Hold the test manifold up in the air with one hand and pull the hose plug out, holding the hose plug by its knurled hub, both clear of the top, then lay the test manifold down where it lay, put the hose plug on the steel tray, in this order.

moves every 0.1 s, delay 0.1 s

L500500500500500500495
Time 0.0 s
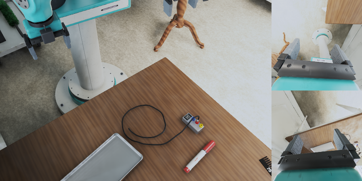C553 R433644400500600500589500546094 L537645453500600500411500454094

L500501496
L500504489499499499491
L500507479498498498500
L500511468496498498495
L499515458495497497500
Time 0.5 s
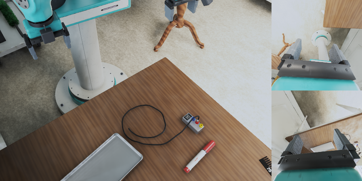C553 R433644400500600500589500546094 L537648444502600496412500452079

L499516452495496496495
L500517449495496496500
L500517449494496497495
L499517449494496496500
L499517448494497496496
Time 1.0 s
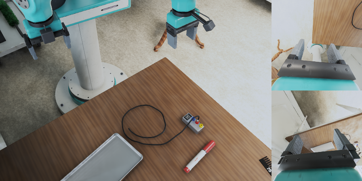C553 R433644400500600500589500547094 L537657417509599488417501445069

L500517448494497496500
L500517449494496496495
L500518449494496496500
L500517449494496496496
L501518451494496496500
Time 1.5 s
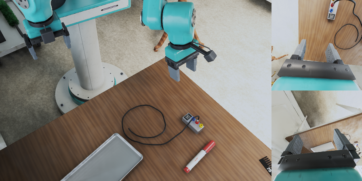C553 R433644400500600500589500546094 L537667389517596479421501439056

L501521456495497497500
L503525464496498498500
L505527475497499498500
L505523485
L504517492
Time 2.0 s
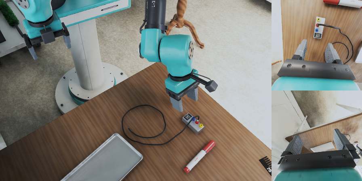C553 R433644400500600500589500546094 L539679373522594474423501436056

L503510496
hold
hold
L501500500499500500494
L501504499
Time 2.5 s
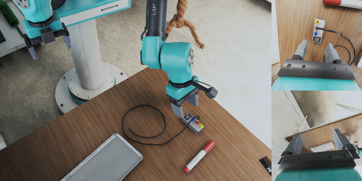C553 R433644400500600500589500546094 L540682371522594474423500436056

L502508498500499500489
L502514497
L503516496500500500495
L503515496
L503512497
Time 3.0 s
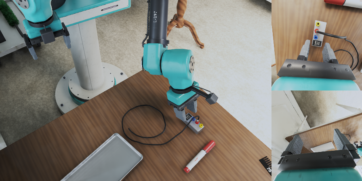C553 R433644400500600500589500546094 L541689370522594474423500436040

L502508497
L501505498
hold
hold
L500500500500500500460
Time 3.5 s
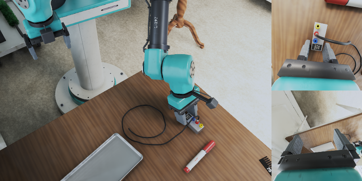C553 R433644400500600500589500546094 L542692369522594474423500436040

hold
hold
hold
hold
hold
R504500498501502500494 L500496500499501500500
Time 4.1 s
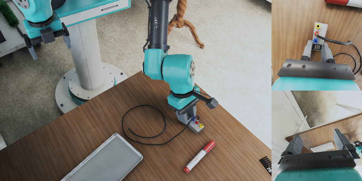C553 R433644400500600500589500546094 L541692368522594474423500436029

R510501496503504499488 L500491500499503500500
R518501493506508499500 L499486500498507500500
R524502490508511498493 L497483500497510500500
R530502487510513498500 L497484501496512500500
R532502486511514498495 L495487502495515501500
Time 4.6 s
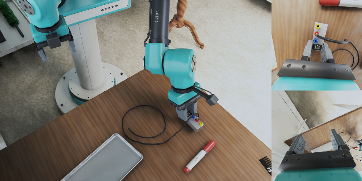C553 R442644397503599510594494533076 L541685369519593468416498446029

R534502486511515497500 L494492503495516501500
R534501486511516497494 L493494503495517500500
R534502485511515497500 L493495503495517500500
R534502485511515497494 L493495504494517500500
R534502485511515498500 L492495504495517501500
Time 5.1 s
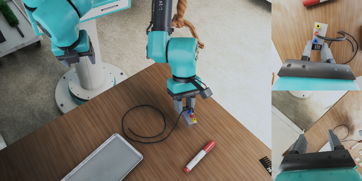C553 R459645390512596527599486506065 L538682370507590456404494472029

R534501485511515498494 L492495504495517501500
R534502485511515497500 L492495503495517500500
R535501485510515497494 L492495504495517500500
R535501485511515497500 L492495504495517500500
R534501485511515497495 L492494504495518500500
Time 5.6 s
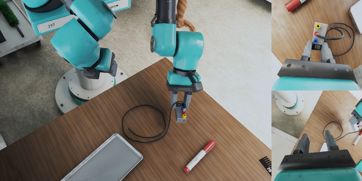C553 R478645381526588541595484475047 L533679372491584447400492504029

R534502484511515497500 L492494504495518501500
R534501485511515497494 L492494505495517501500
R534502485511515497500 L492495505495517501500
R535501485511516497500 L492495505495518501500
R534505488510515497500 L493495505495518500500
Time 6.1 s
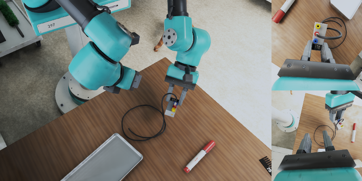C553 R499646372544575549581489443036 L528676375471578445408494540029

R531508492509514497500 L492495505494517500500
R526513498508512498500 L492495505494517501500
R521516503507510498500 L493495505495517501500
R515514506505507498500 L494496505496516500500
R508510505502504499500 L494496505496514500500
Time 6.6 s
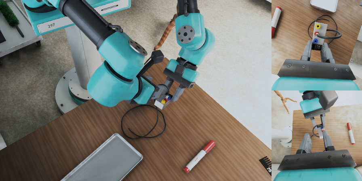C553 R513651370557566549567497426036 L524673377455573449424499565029

R503505503 L495497504497510501500
L497498502498506500500
L499499501499503500500
hold
hold
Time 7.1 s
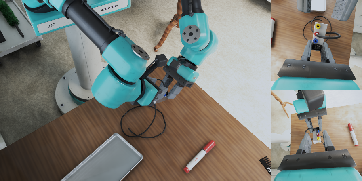C553 R515654371560564548564498424036 L522672379447571453436503577029

hold
R502501501501500500488
R504502502501500500483
R506504504
R507505506499500500492
R509507507
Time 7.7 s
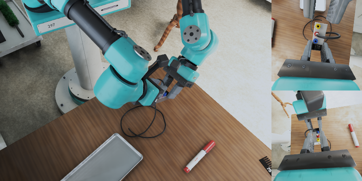C553 R517654372559564549564498424019 L522672379447571453436503577029

R509508507
R508509507
R506508506
R504505504
R503503502
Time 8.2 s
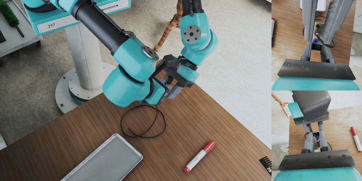C553 R521659376559564548564498424018 L522672379447571453436503577029

R502501501
hold
R500500500500500500482
R500500500
hold
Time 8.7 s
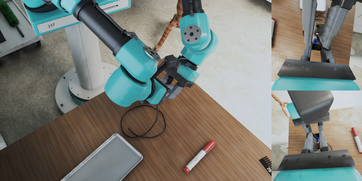C553 R522660377559564548564498424014 L522672379447571453436503577029

hold
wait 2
R500499500
R501497501
R502495502
R502493502
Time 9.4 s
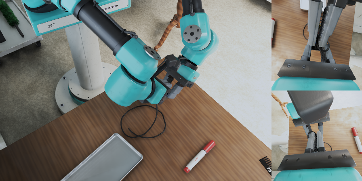C553 R522659377559565548564498424006 L523671379447570453436503577029

R503492503
R503492503501500499500
R503492503
R501496501
hold
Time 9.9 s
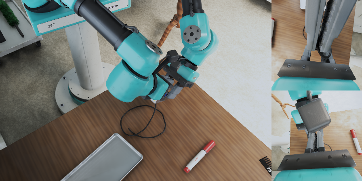C553 R523656378560564548564498423006 L522672379447571453436503577029

R500500500
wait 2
R497497498 L501502501
R494495495 L503504501500499500500
R489495490500502502500 L505506501501496500500
R485497485499505503500 L506507500502493500500
R481502479499508505500 L507506498503488500500
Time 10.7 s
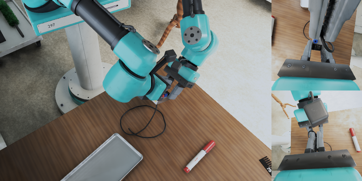C553 R520654375560565547563499422006 L524674379449571452433502574029

R479510476499511508500 L508505496505484500500
R478515474498514509500 L508504494506483500500
R478516473498515510500 L507504494505482500500
R478516472498515510500 L507504494505482499500
R477517473498515510500 L507503494506482499500
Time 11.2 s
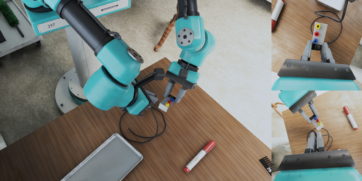C553 R508660361558575531542505409006 L528677377465576446413495550029

R477516473498515510500 L507503495506482500500
R478516473498515510500 L507504495505482500500
R477517473498515510500 L508504495505482499500
R477517474498515509500 L507504495506482499500
R478516475498515509500 L507504495506483499500
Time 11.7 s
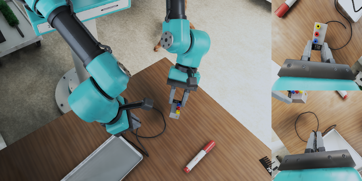C553 R495669346549586513514507401006 L532679374484582446402492517029

R478516475498514509500 L507504496505483499500
R478516475498514509500 L507503496504483499500
R478516475498514510500 L506503496505483500500
R478515475498514510500 L506504495505483500500
R478515476499513509500 L507504495505482499500
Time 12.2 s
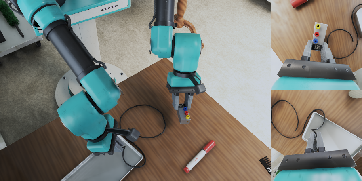C553 R484677333537593500488504401006 L536681372499587451401492487029

R483512481499511507500 L508504496505481499500
R489509488499508505500 L508503496505482500500
R494504493499504503500 L507504496505482500500
R497502497 L506505497505482500500
L506507498505485500500
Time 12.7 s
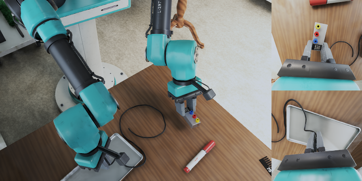C553 R476683324525597493471500404006 L540683369515592463411496454029

L504512498504487500500
L502515499503491499500
L501516500502495499500
L501511500
L500507500
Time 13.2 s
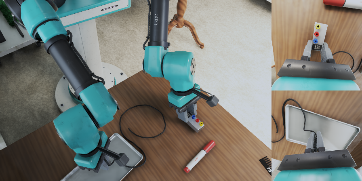C553 R476683324525597493471500404006 L542691369522594474423500436029

hold
hold
L500500500
hold
L500501500500500500517
hold
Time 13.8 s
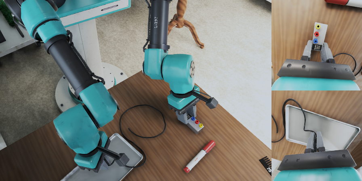C553 R476683324525597493471500404006 L542692369522594474423500436034

hold
hold
hold
hold
R500504500 L499496501500500500508
R500508500 L498491502500500500511
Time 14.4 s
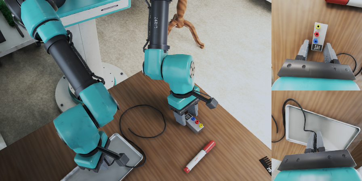C553 R476683324525597493471500404006 L541692369522594474423500436047

R500513500 L498483505
R500515500 L499476508
R500514500 L502469511
R500511500 L505465514
R500507500 L508464516
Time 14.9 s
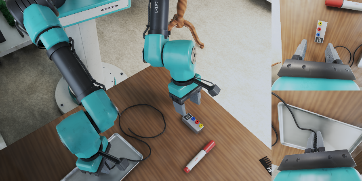C553 R476690324525597493471500404006 L542679373522594474423500436057

R500503500 L510467515500500500503
L508476511
R500503501 L505485507
L502493503
hold
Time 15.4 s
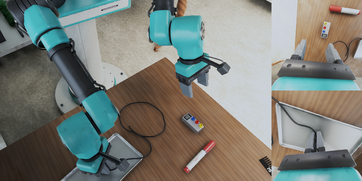C553 R476691324525597492471500404006 L545666379522594473423500436060

hold
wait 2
R500501500500500500515
R500500500500500500523
hold
hold
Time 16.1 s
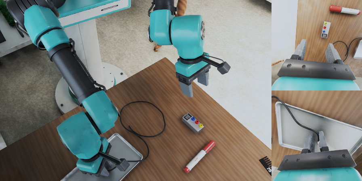C553 R476691324525597492471500404026 L545666379522594474423500436060

hold
R500499500500500499510
R500496500
R500493500500500500504
R500486501
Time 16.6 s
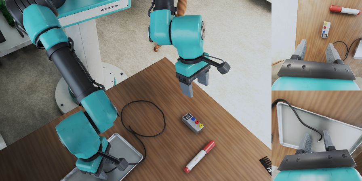C553 R476689324525596492471500404041 L545666379522594474423500436060

R499478501
R497469501
R495464501
R494461501
R495463501500500500503
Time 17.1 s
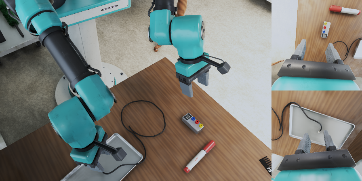C553 R474672324525596492471500404041 L545666379522594474423500436060

R496473501
R498482501
R499493501
R500497500
hold
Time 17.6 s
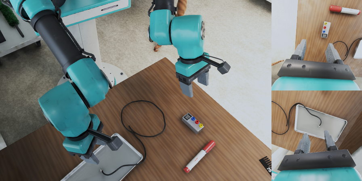C553 R473663325525596492471500404044 L545666379522594474423500436060

hold
hold
hold
hold
hold
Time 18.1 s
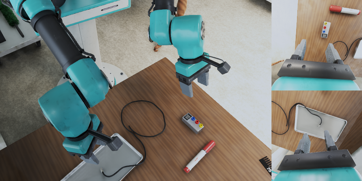C553 R473663325525596492471500404044 L545666379522594474423500436060

hold
hold
hold
hold
hold
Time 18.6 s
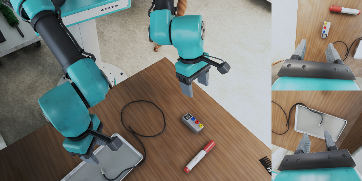C553 R473663325525596492471500404044 L545666379522594474423500436060

hold
hold
hold
hold
hold
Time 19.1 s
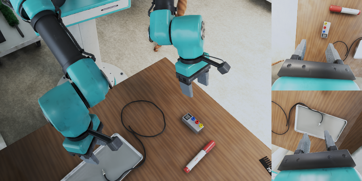C553 R473663325525596492471500404044 L545666379522594474423500436060

hold
hold
hold
hold
hold
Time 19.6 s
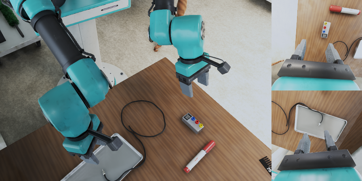C553 R473663325525596492471500404044 L545666379522594474423500436060

done
